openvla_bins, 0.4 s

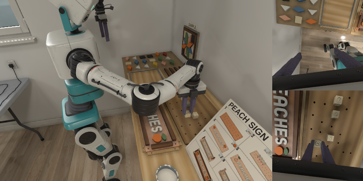R 267 110 806, 9 82 57, 99 -15 7, 27. L -236 -406 1183, 8 82 56, 41 49 -77, 128. Base. Camera 635, -8 -82 -56

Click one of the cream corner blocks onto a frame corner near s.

89 168 76 128 128 128 28 128 128 128 128 128 128 255 128 128 128
